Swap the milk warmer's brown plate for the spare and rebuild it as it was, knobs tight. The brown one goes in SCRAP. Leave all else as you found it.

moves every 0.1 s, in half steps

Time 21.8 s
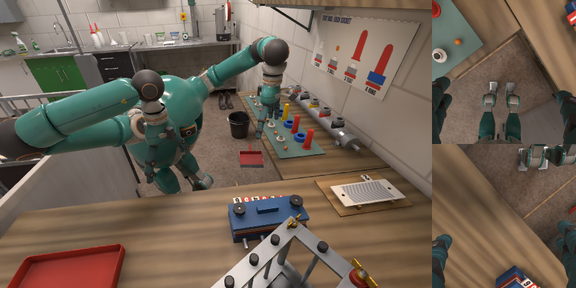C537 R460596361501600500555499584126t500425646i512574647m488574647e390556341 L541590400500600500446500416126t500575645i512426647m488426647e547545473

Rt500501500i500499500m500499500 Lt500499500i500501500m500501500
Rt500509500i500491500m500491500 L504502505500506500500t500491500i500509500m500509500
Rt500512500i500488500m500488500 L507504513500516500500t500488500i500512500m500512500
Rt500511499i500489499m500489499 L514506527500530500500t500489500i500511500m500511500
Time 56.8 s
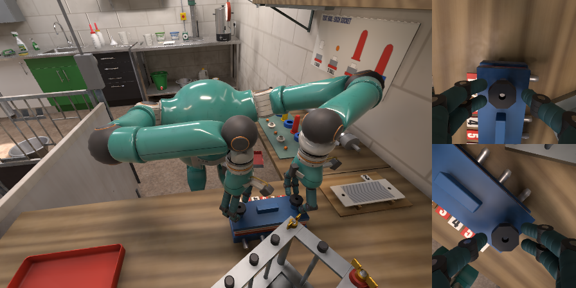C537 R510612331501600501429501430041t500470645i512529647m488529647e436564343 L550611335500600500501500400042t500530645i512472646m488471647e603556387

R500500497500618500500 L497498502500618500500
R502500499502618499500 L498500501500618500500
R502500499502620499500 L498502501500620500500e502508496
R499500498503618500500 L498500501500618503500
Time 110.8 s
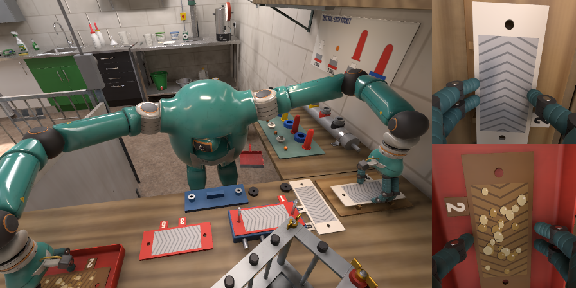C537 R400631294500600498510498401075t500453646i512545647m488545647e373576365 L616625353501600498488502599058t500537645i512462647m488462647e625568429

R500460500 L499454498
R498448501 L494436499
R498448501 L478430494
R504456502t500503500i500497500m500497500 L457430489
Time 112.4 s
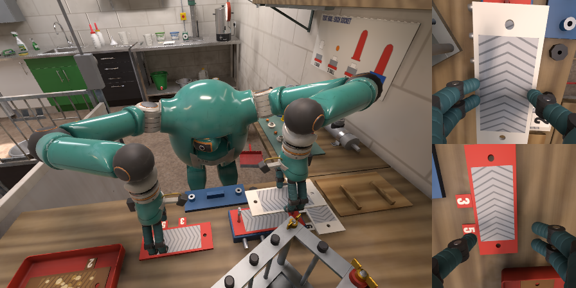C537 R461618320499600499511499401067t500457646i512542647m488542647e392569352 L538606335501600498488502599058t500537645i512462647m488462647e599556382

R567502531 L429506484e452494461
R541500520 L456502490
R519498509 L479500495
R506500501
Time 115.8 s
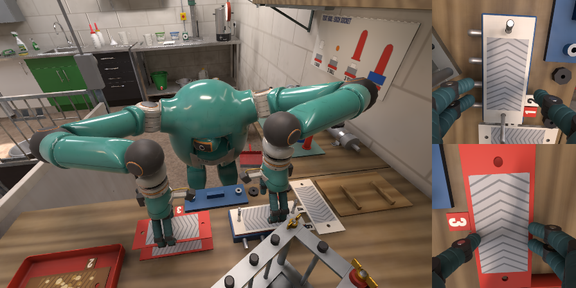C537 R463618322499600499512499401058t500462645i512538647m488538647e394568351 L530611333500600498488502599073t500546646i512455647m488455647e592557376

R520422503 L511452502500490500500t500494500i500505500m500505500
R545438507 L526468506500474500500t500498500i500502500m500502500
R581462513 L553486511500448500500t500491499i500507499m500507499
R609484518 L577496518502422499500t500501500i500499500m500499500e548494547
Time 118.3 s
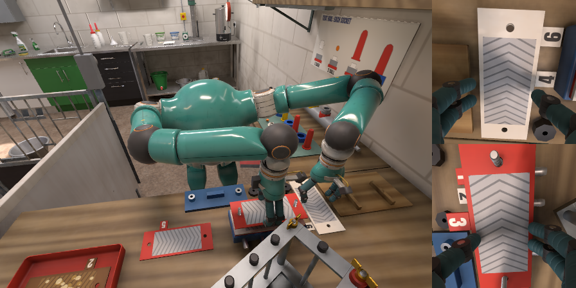C537 R528618332499600505512506401058t500462645i512538647m488538647e456568346 L573629349502600500401502489068t500543646i512458647m488458647e618563407

R498534501494500499500 L495524514500498500500t500496500i500504500m500504500
R500524503492500499500 L497512507t500489500i500511500m500511500
R500518503489500498500e489494498 Lt500492499i500506499m500506499
R500510503492500499500t500524493i500481496m500481496 Lt500479496i500516498m500516498
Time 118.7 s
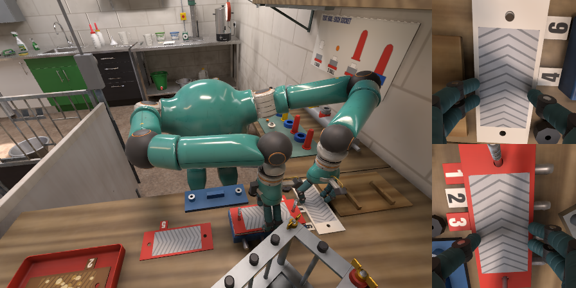C537 R527623333500600501512501401058t500462645i512538647m488538647e454570345 L572631350502600500401502488059t500538646i512462647m488462647e619563408

Rt500507499i500495499m500495499 L501506502t500469490i500524494m500524494
Rt500494500i500505500m500505500 Lt500467489i500526494m500526494
Rt500492500i500507500m500507500
R502500499t500490500i500508500m500508500
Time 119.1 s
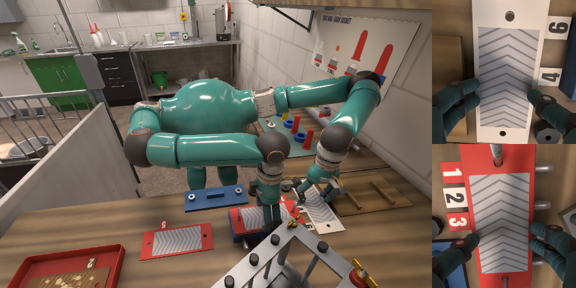C537 R527624333500600498512498401061t500461645i512539647m488539647e453569345 L573631351502600500401502488058t500538645i512462647m488462647e619563408

Rt500492500i500504500m500504500
Rt500496500
Rt500501500
hold
hold
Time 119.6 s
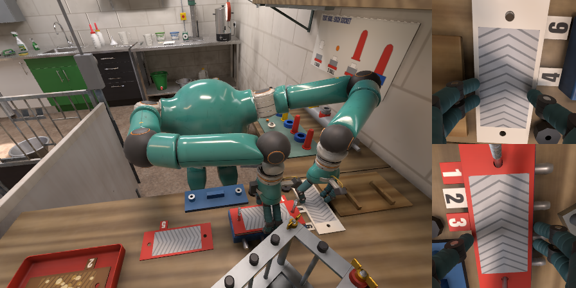C537 R527624333500600498512498401073t500454645i512545647m488545647e453569345 L573631351502600500401502488058t500537645i512462647m488462647e619563408

R500488500 L501492502
R500472500 L501478502
R500454500 L500452497
R500442500 L499434498
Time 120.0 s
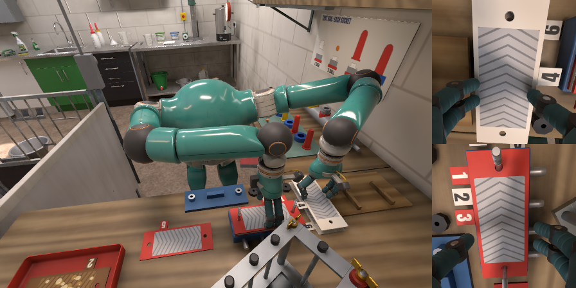C537 R528617333500600498512498401073t500454645i512545647m488545647e454567346 L573624351502600500401502488058t500537645i512462647m488462647e619562409

R500438500 L500424500
R496442501 L500420500500502500500
R482458498t500506500i500496500m500495500 L495424496500508500500
R458474493t500502500i500498500m500498500 L484434492500518500500e485478486
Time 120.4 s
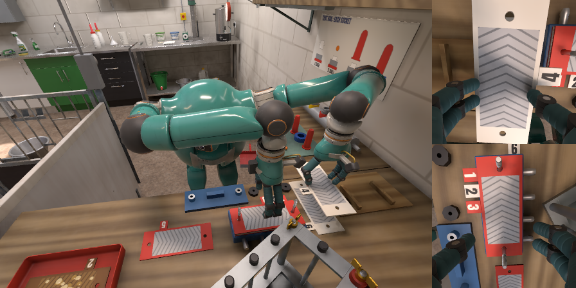C537 R525606332500600498512498401069t500457645i512543647m488543647e453561347 L572608350501600500400501493058t500537645i512462647m488462647e618559409

R426490487t500509500i500493500m500493500 L462452481500540500500e475474469
R398498482t500499500i500499500m500501500 L440472474500564500500e467478450
R383500481i500501500m500501500 L422490467500584500500e460482438
R376500481501500502500 L413502462500596500500
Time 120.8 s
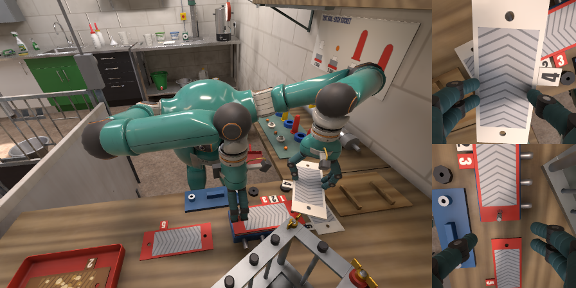C537 R502605328500600498512498401067t500457645i512541647m488542647e433561344 L558603344502600499410502544058t500537645i512462647m488462647e611554399

R373502481 L410510461500602500500
R374506480e387508515 L410514461498600501500
R386518481e395510522 L414514463500596503500
R401532485e414518520 L422512467500588500500e446504443
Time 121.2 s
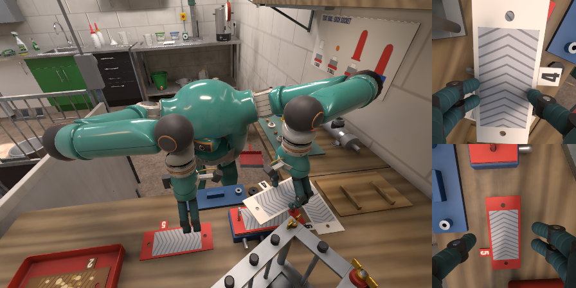C537 R476608324500600498512498401068t500457645i512542647m488542647e408563347 L539605336501600499463501593058t500537645i512462647m488462647e599554383

R433544489e441524513 L444510477500564500500e460502462
R463550492501500502500e466522507 L464506484498540501500
R486546498 L485504493500520503500
R497532500
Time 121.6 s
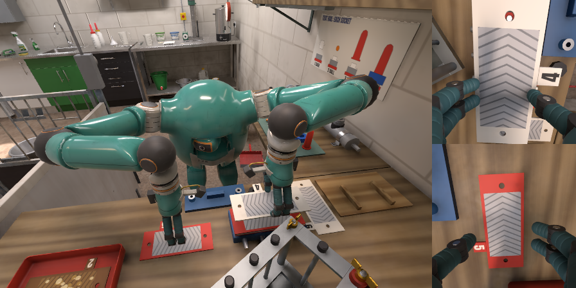C537 R469618323499600499512499401068t500457645i512542647m488542647e399568349 L532607333500600498489501599058t500537645i512462647m488462647e593555377

R500516500
L500500500
hold
hold
R497508500 L500506500
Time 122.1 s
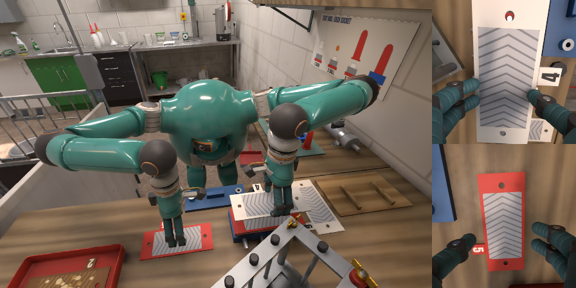C537 R469619323499600499512499401068t500457645i512542647m488542647e399569349 L532607333500600498489502599058t500537645i512462647m488462647e593555377

R494520499 L500512500502500499500
R490534497 L502522499509500499500
R488542497 L502530496513500501500
R488548497 L500536497510500503500
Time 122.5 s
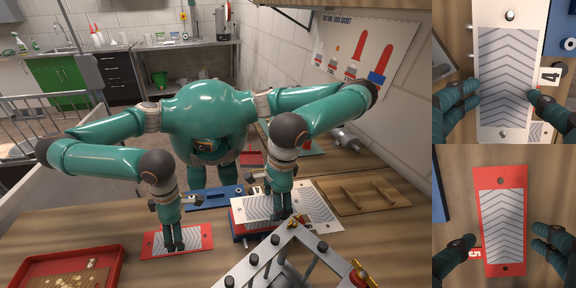C537 R467625323499600499512499401068t500457645i512542647m488542647e397572349 L532611333500600504489496599058t500537645i512462647m488462647e592558375

R489546498 L500538500
R489536498498502501500 L501538502497500500500
R492524499t500504500i500496500m500496500 L500534503494500499500
R497512500t500511500i500489500m500489500 L500524503492500499500
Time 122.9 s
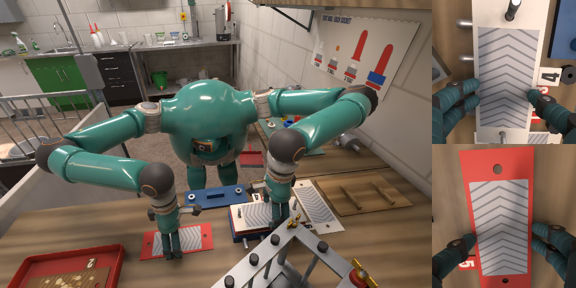C537 R464633322499600499511499401067t500457645i512542647m488541647e395576349 L532620333500600503489497599058t500537645i512462647m488462647e593561374

Rt500508499i500494499m500494499 L500516503489500498500t500468490i500526494m500526494
Rt500521497i500485498m500485498 Lt500476494i500519496m500519496
Rt500531491i500477495m500476495 Lt500494499i500505499m500505499
Rt500534490i500474494m500474494 L500502500500500500500t500507500i500495500m500495500
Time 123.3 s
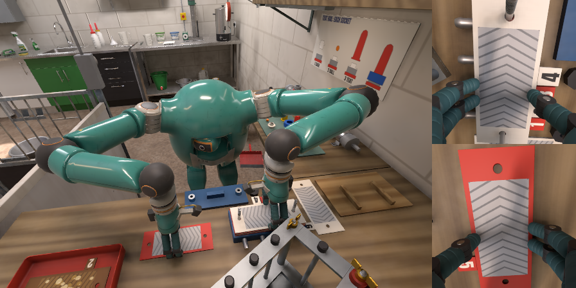C537 R464633322499600498511499401058t500462645i512537647m488537647e395576349 L532622333500600498489502599058t500537645i512462647m488462647e594562375

Lt500509500i500493500m500493500e500492503
Lt500510500i500492500m500492500
Lt500508500i500495500
Li500499500m500499500
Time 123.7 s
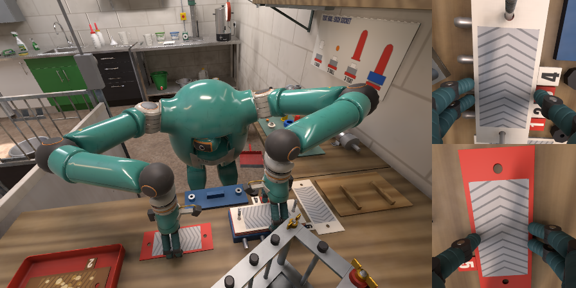C537 R464633322499600498511499401058t500462645i512537647m488537647e395576349 L532622333501600498489502599073t500546645i512456647m488456647e594561375

Lt500499500
hold
hold
R500490500 L499486498
R500472500 L499472498
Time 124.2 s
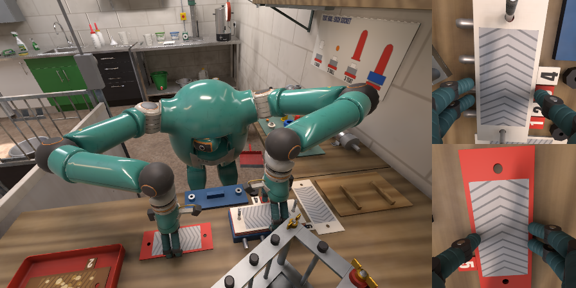C537 R464632322499600499511499401058t500462645i512537647m488538647e395575349 L532620333500600498489502599074t500546645i512455647m488455647e594560376

R500446500 L500456500
R500426500 L501446502
R500414500e507458507 L500442500
R503412500e512456506 L503446500500496500500
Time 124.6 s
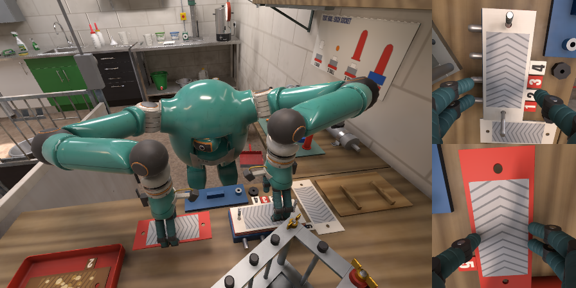C537 R464618322499600499511499401058t500462645i512537647m488538647e396569350 L532610333500600498489502599074t500546645i512455647m488455647e593557377

R518420504e524462500 L515462504500484500500t500493500i500505500m500505500
R540434508 L534478505500466500500t500497500i500502500m500502500
R575458512 L560492511500440500500t500491500i500507500m500507500
R608480516 L580498519502416499500t500501500i500499500m500499500e549494551
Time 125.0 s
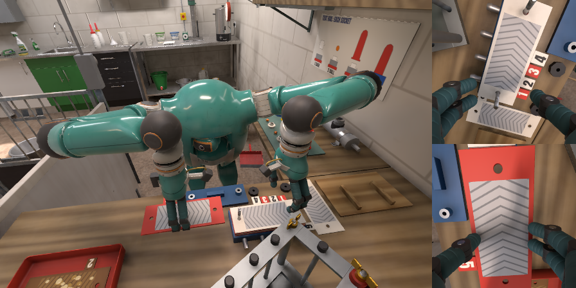C537 R476604324499600499511499401058t500462645i512537647m488538647e405562348 L541604335501600498455502590063t500540645i512460647m488460647e598554382

R627496519 L592500522502404499500i500499500m500499500e553496560
R633506520 L595500523500400500500e553502563
R634512522 L597502521500398500500e550510563
R635512523 L594504521500400500500e544510562
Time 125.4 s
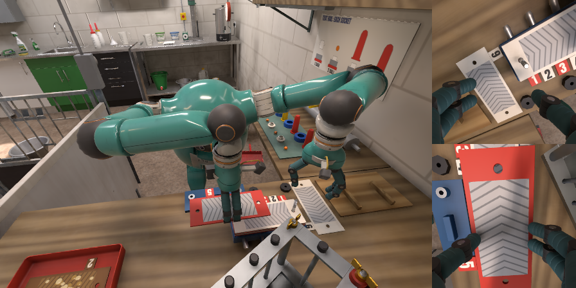C537 R505605329498600499511499401058t500462645i512537647m488538647e431561344 L562604340501600499406501534068t500543645i512458647m488458647e609555395

R628514521 L580518519502412499500
R616510517 L565532515502430499500
R583510512 L539546509500458500500
R551506510 L518550504500480500500
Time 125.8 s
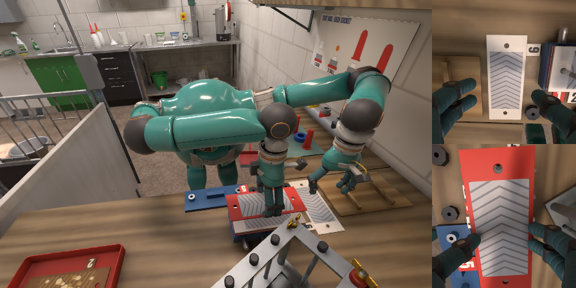C537 R528608332498600498511499401058t500462645i512537647m488538647e455561348 L575612343501600500400501491068t500543645i512458647m488458647e616558404

R522502504 L504542502
L500530500500498500500
R499500498 L500516500
R500500500500500497500
